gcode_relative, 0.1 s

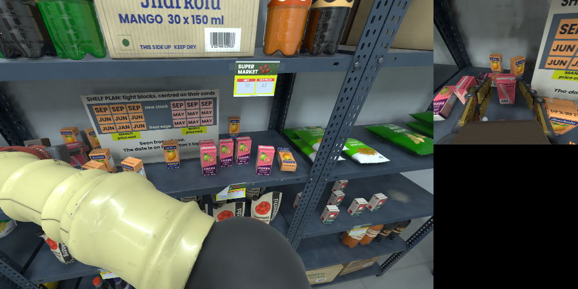R 588 553 89, 89 20 -42, 22 -98 -1, 68. Base. Head -10 32. Camera 62 181 400, 83 -15 -53, -17 -98 0

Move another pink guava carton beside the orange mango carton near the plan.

G91 G1 X1.8 Y0.6 Z-0.6
